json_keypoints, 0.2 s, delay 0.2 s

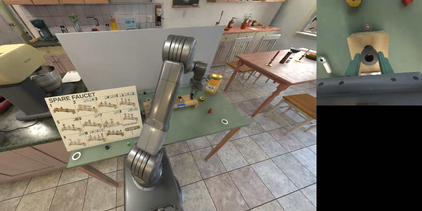R 475 -441 120, 0 0 -100, -100 -1 0, 39. Base. Head -14 46. Camera -90 -21 662, 68 -16 -72, -24 -97 0
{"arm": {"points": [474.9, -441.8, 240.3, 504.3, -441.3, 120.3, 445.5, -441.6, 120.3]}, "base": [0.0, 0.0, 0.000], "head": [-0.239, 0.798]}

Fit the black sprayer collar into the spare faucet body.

{"arm": {"points": [474.8, -441.1, 229.5, 499.9, -441.6, 109.7, 450.8, -441.9, 109.4]}, "base": [-0.1, 0.0, 0.000]}
